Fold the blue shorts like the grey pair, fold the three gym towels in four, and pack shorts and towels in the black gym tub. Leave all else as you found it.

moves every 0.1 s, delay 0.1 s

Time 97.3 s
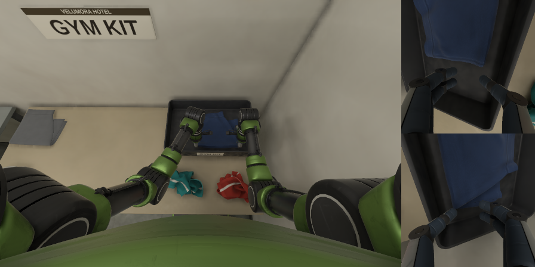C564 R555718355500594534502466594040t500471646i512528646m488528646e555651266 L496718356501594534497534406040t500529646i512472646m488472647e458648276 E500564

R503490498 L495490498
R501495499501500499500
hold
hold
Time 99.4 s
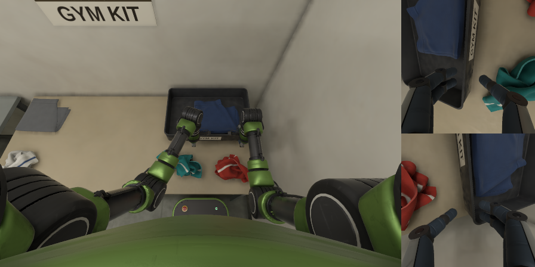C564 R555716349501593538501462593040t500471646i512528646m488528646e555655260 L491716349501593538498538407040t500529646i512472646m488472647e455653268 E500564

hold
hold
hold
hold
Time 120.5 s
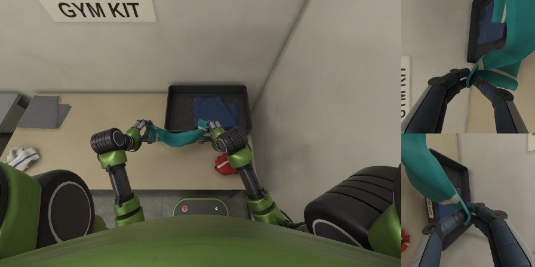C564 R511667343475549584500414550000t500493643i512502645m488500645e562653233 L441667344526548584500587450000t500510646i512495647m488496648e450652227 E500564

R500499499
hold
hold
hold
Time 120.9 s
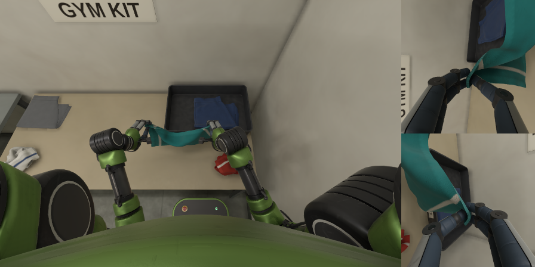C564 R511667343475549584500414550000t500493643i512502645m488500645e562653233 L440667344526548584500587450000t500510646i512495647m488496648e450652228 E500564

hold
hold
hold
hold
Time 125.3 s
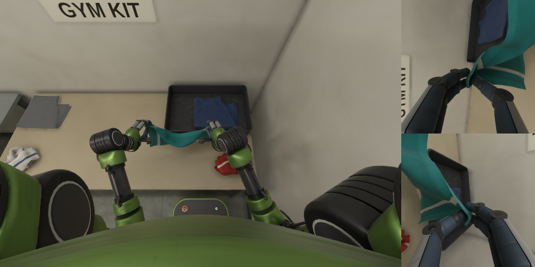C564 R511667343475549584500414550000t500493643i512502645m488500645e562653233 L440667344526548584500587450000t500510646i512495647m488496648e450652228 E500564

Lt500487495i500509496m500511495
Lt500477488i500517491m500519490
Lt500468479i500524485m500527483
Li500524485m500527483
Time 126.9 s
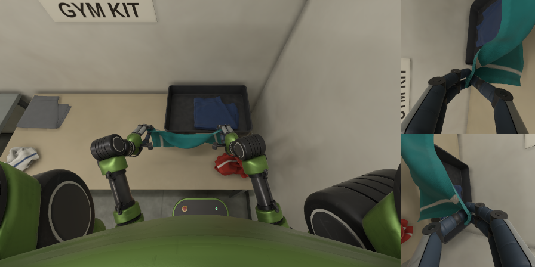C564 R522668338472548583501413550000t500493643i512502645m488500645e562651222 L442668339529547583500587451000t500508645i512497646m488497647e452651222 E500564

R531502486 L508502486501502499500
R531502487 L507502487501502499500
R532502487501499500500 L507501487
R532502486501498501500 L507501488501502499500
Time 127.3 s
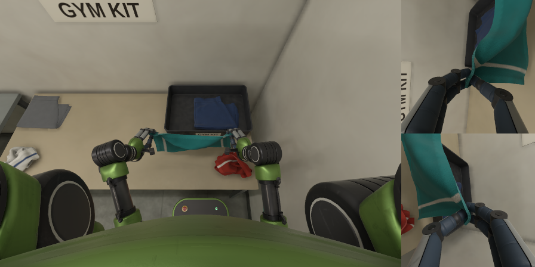C564 R534669333470546584501412548000t500493643i512502645m488500645e557648212 L446668334531546583500588452000t500508645i512497646m488497647e454649217 E500564

R530502487 L506501490
R520501491
R510500495
hold
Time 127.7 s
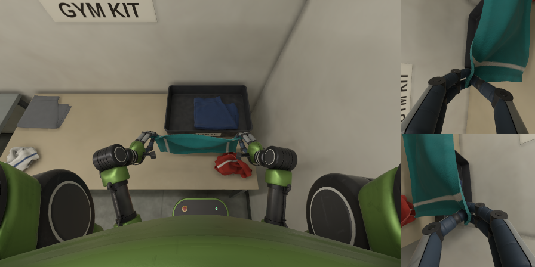C564 R543669330468545583501412548000t500493643i512502645m488500645e548646208 L447669331533545583500588452000t500508645i512497646m488497647e455647213 E500564

hold
hold
hold
hold
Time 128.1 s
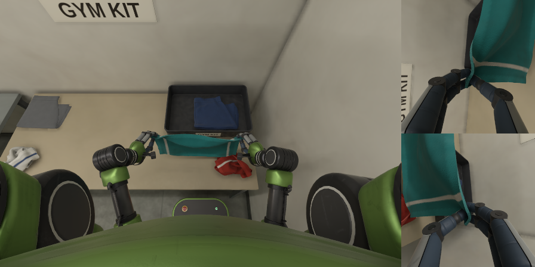C564 R544669329468545583501412548000t500493643i512502645m488500645e547646208 L447669331533545583500588452000t500508645i512497646m488497647e455647213 E500564

L500500499 B500501500
B501505500
B502513500
B504522500
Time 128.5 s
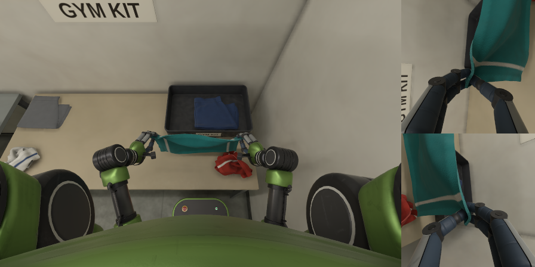C564 R543669329468545583501412548000t500493643i512502645m488500645e546646208 L447669331533545583500588452000t500508645i512497646m488497647e455647213 E500564

B505530500
R494499501 B506536500
B507543500
B508549500
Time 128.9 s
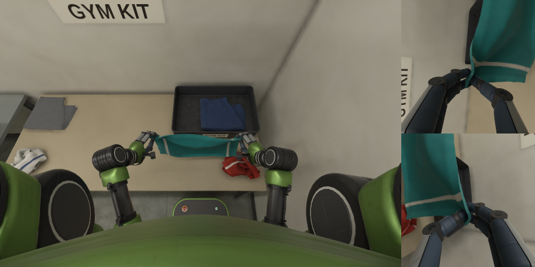C564 R539668329467545583500412548000t500493643i512502645m488500645e546645207 L443668329532545583500588452000t500508645i512497646m488497647e454646212 E500564

B509555499
B510559499
B511563500
L498500500 B511566500
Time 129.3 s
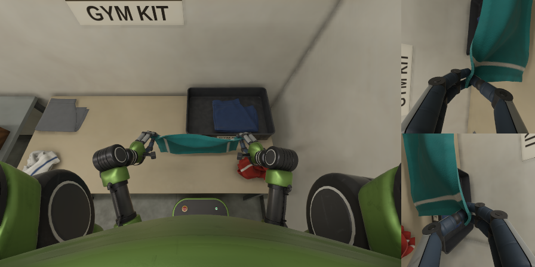C564 R541668328467545583500412548000t500493643i512502645m488500645e549645207 L444668328532545583500588452000t500508645i512497646m488497647e457646210 E500564

B511568500
B512569499
B512570500
B511570500
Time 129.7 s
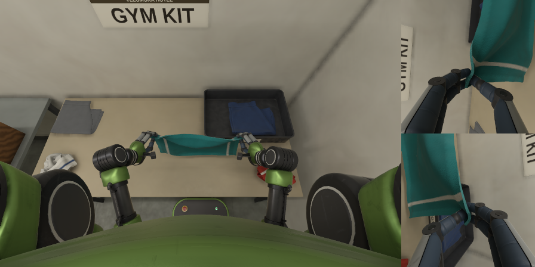C564 R539669331467545583500412548000t500493643i512502645m488500645e547646209 L442669331532545583500588452000t500508645i512497646m488497647e455647213 E500564

B511568500
B511565499
B511562499
B509558500
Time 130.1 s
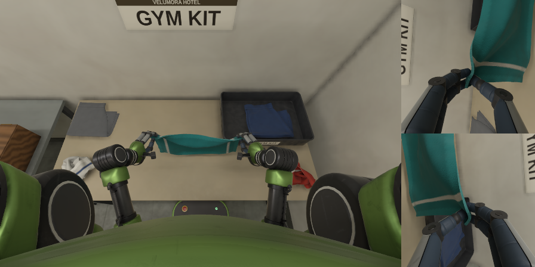C563 R542670330466545583500412548000t500493643i512502645m488500645e551646209 L446669330531545584501588452000t500508645i512497646m488497647e459648212 E500564

B509553500
B508547500
B507540499
B505533500
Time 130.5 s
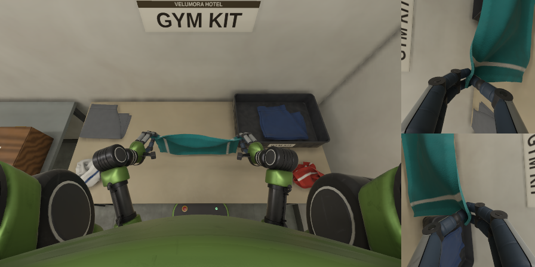C564 R545671329468545583500412548000t500493643i512502645m488500645e550648208 L449671330533545583500588452000t500508645i512497646m488497647e458649212 E500564

B504526500
B503519500
B502511500
hold
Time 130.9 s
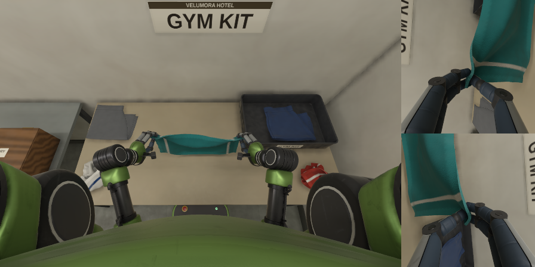C564 R544669324467545583500412548000t500493643i512502645m488500645e549645202 L447668324532545583500588452000t500508645i512497646m488497647e457647206 E500564

hold
hold
hold
R499499499500499500500
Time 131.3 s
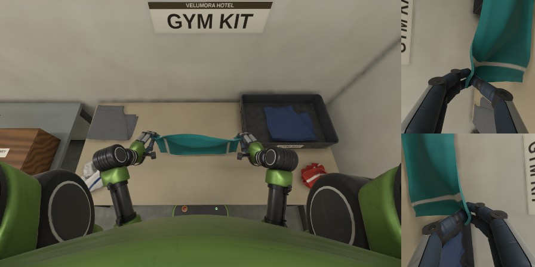C564 R543669324467545583500412548000t500493643i512502645m488500645e548645203 L447668324532545583500588452000t500508645i512497646m488497647e456647206 E500564

hold
hold
R500500500
hold
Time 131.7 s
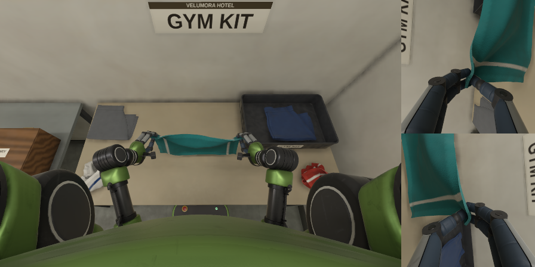C564 R543669324466545583500412548000t500493643i512502645m488500645e548645203 L447668324532545583500588452000t500508645i512497646m488497647e456647206 E500564

hold
hold
hold
hold
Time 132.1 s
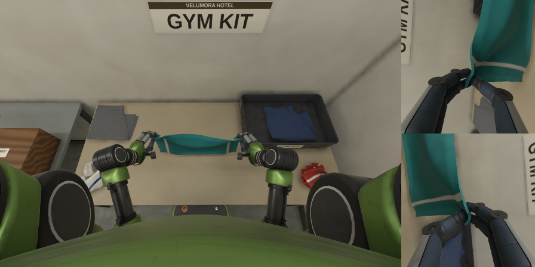C564 R543669324466545583500412548000t500493643i512502645m488500645e548645203 L447668324532545583500588452000t500508645i512497646m488497647e456647206 E500564

hold
hold
hold
hold
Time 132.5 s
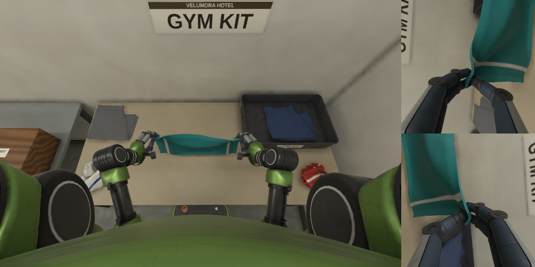C564 R543669324466545583500412548000t500493643i512502645m488500645e548645203 L447668324532545583500588452000t500508645i512497646m488497647e456647206 E500564

hold
hold
hold
hold
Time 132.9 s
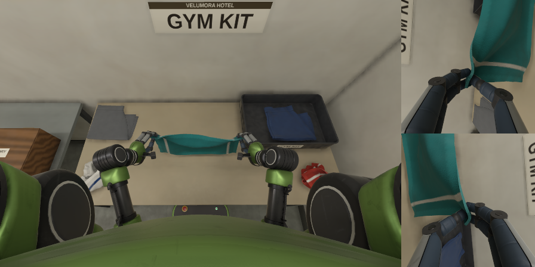C564 R543669324466545583500412548000t500493643i512502645m488500645e548645203 L447668324532545583500588452000t500508645i512497646m488497647e456647206 E500564

hold
R501500499500501499500 L500500499500499501500
R502501498499502498500 L501502498499497502500
R503503496499504497500 L501504496498495503500
R504506495498506496500 L501506494498494504500
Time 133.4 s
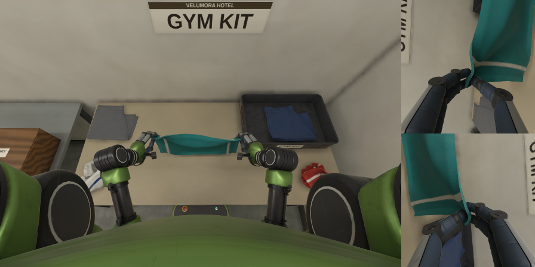C564 R543669323468546583499412548000t500493643i512502645m488500645e548645202 L447669324530546584500588452000t500508645i512497646m488497647e456646206 E500564

R504509495498508496500 L501509493498493504500
R505511495497509495500 L501512493497492505500
R505513495497509495500 L501514494497491505500
R505514495497509494500 L501515494497491505500
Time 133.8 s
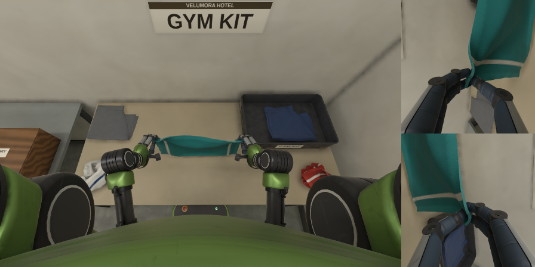C564 R545672322478550584500414551000t500493643i512502645m488500645e551644200 L447672322520550584500586449000t500508645i512497646m488497647e453645201 E500564

R504516496497509494500 L501516495497491505500
R504517496497508495500 L501517495497492505500
R504519496496506496500 L500519496496494504500
R504521496496503498500 L499521496496497502500i500523487
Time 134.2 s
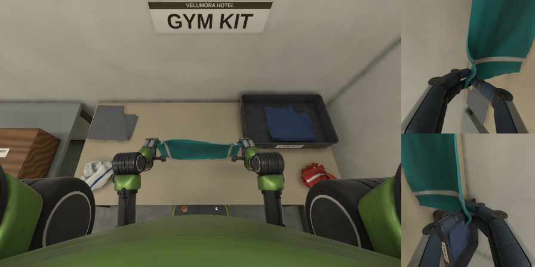C564 R547678321490554584500416554000t500493643i512502645m488500645e556643198 L447678320508554584500584446000t500508645i512497646m488497647e446643198 E500564

R503523496495501499500 L498523497495499501500
R503524497495500500500 L497524497495500500500
R502521498496500500500 L497521498496500500500
R502516499497500500500 L498516498497500500500
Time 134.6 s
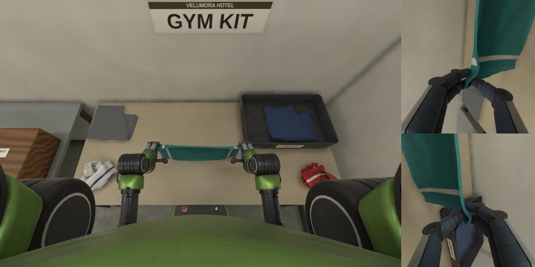C564 R548686319492558581500419559000t500493643i512502645m488500645e557644199 L446686319507559581500581441000t500508645i512497646m488497647e445644198 E500564

R501509499 L499510499
L499504499
hold
hold
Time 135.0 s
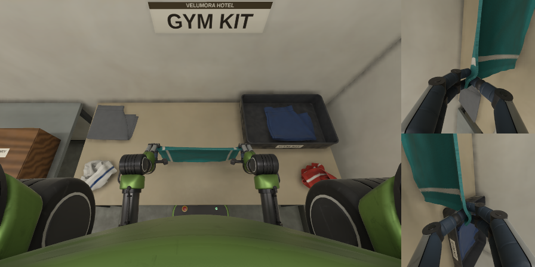C564 R548689319492560580500420560000t500493643i512502645m488500645e556644199 L446689318507560580500580440000t500508645i512497646m488497647e446644198 E500564

hold
R500500500
hold
hold
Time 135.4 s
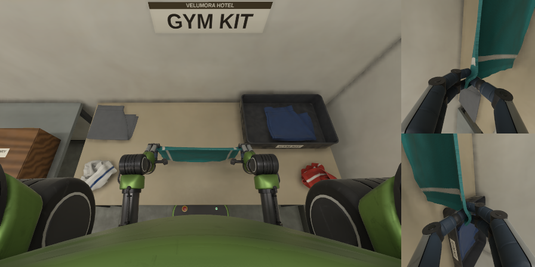C564 R548689319492560580500420560000t500493643i512502645m488500645e556644199 L446689318507560580500580440000t500508645i512497646m488497647e446644199 E500564

hold
hold
hold
hold
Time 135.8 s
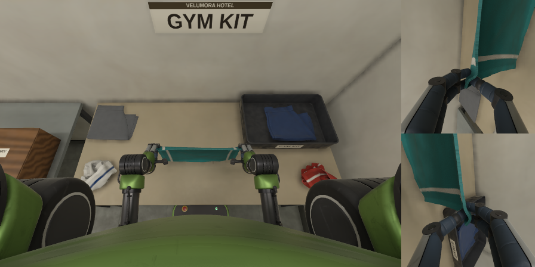C564 R548689319492560580500420560000t500493643i512502645m488500645e556644199 L446689318507560580500580440000t500508645i512497646m488497647e446644199 E500564

hold
hold
hold
hold
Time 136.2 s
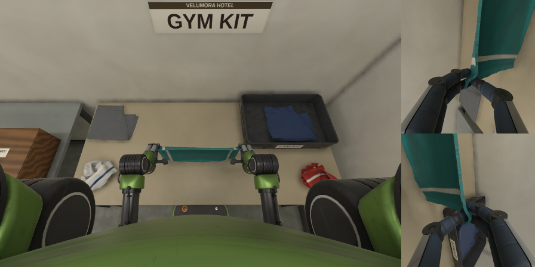C564 R548689319492560580500420560000t500493643i512502645m488500645e556644199 L446689318507560580500580440000t500508645i512497646m488497647e446644199 E500564

hold
hold
hold
hold
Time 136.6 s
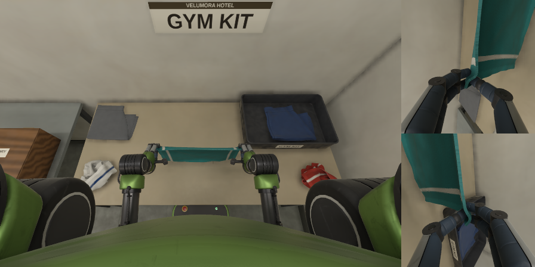C564 R548689319492560580500420560000t500493643i512502645m488500645e556644199 L446689318507560580500580440000t500508645i512497646m488497647e446644199 E500564

hold
R501502500 L500502501
R501505501499501499500 L500505501
R500509502 L500508502499500500500
R500512504 L500511503
R500514505499500500500 L500513506498499500500
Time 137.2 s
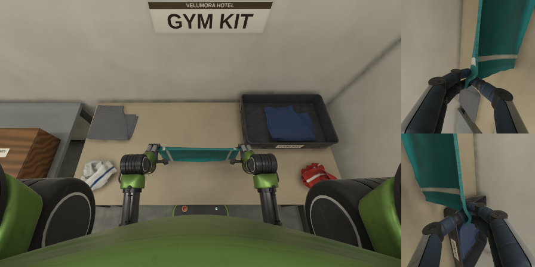C564 R548691320493561579499421561000t500493643i512502645m488500645e556644200 L446691319507560579500580439000t500508645i512497646m488497647e446644199 E500564

R500516508498500500500 L500515508
R500516512498500500500 L499516512498500500500
R501516516498500500500 L499516516498500500500
R501516519498500500500 L499516519498500500500
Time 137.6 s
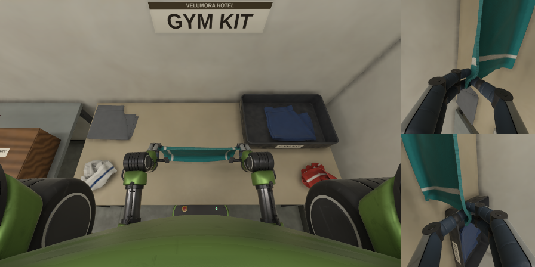C564 R548697323493562578499422562000t500493643i512502645m488500645e556646203 L446696322506562578500578438000t500508645i512497646m488497647e445646203 E500564

R501515521498500500500 L500515521498500500500
R500515521497500500500 L500516521498500500500
R500515521 L500515521498500500500
R500515520498500499500 L499515520498500500500
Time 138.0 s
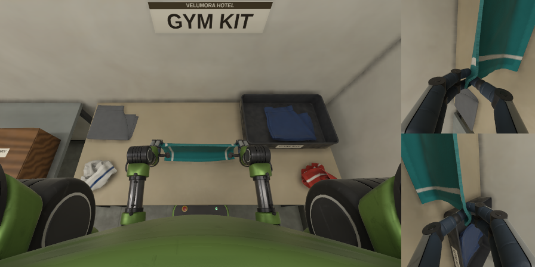C564 R548702330493564576500423564000t500493643i512502645m488500645e555649211 L446702329507564577501577436000t500508645i512497646m488497647e445649210 E500564

R500515520498500499500 L499514520498500500500
R500514520498500500500 L499514520498500500500
R500514520497500500500 L500514520498500500500
R501514520 L500514521498500500500
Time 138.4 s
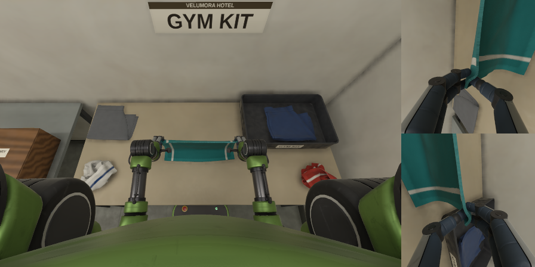C564 R548707336493566575499425566000t500493643i512502645m488500645e555652219 L446707335507565575501576434000t500508645i512497646m488497647e445652219 E500564

R501514520498500500500 L500514520497500500500
R501514520498500500500 L499514520
R500514520498500500500 L499514520498500500500
R500514520498500500500 L500514520
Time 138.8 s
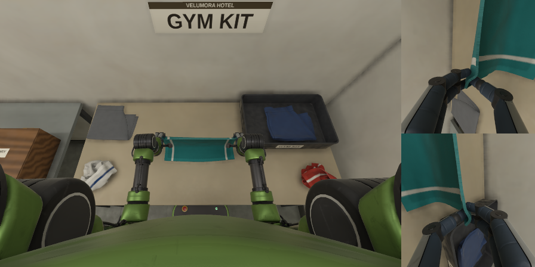C564 R548713344493568573499427568000t500493643i512502645m488500645e555653228 L446712343507568573501573432000t500508645i512497646m488497647e444653227 E500564

R500514520 L500514520498500500500
R501514520498500500500 L500514519
R501514519 L499514519
R501513518 L499513518499500500500
